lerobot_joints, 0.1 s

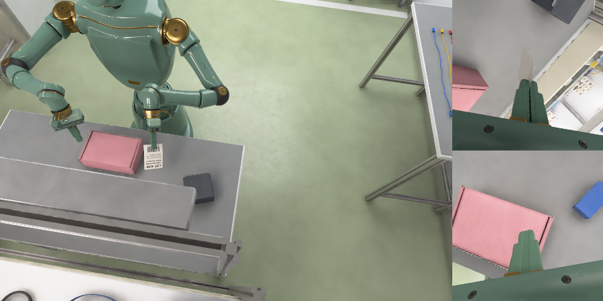R joints 86 31 -71 101 99 -100 -114, 551 -86 185, 36 23 -91, 52 -85 -1, 0. L joints 61 46 -56 128 66 -118 41, 532 224 184, 75 12 -65, 54 46 70, 0. Torso joints 334. Base. Camera 1007 561 1272, -42 -3 -91, -16 99 4
{"right_j1.pos": 85.6, "right_j2.pos": 31.4, "right_j3.pos": -71.3, "right_j4.pos": 101.3, "right_j5.pos": 99.4, "right_j6.pos": -100.4, "right_j7.pos": -113.8, "right_grip.pos": 0, "left_j1.pos": 61.4, "left_j2.pos": 46.4, "left_j3.pos": -55.6, "left_j4.pos": 128.1, "left_j5.pos": 65.8, "left_j6.pos": -118.0, "left_j7.pos": 40.8, "left_grip.pos": 0, "t1.pos": 333.7, "forward.pos": 0.0, "left.pos": 0.0, "turn_left.pos": 0.0}

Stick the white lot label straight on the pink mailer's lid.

{"right_j1.pos": 85.6, "right_j2.pos": 31.5, "right_j3.pos": -71.3, "right_j4.pos": 101.4, "right_j5.pos": 99.4, "right_j6.pos": -100.3, "right_j7.pos": -113.8, "right_grip.pos": 0, "left_j1.pos": 64.1, "left_j2.pos": 32.6, "left_j3.pos": -64.5, "left_j4.pos": 126.7, "left_j5.pos": 63.4, "left_j6.pos": -137.1, "left_j7.pos": 50.4, "left_grip.pos": 0, "t1.pos": 333.6, "forward.pos": 0.0, "left.pos": -0.1, "turn_left.pos": 0.0}
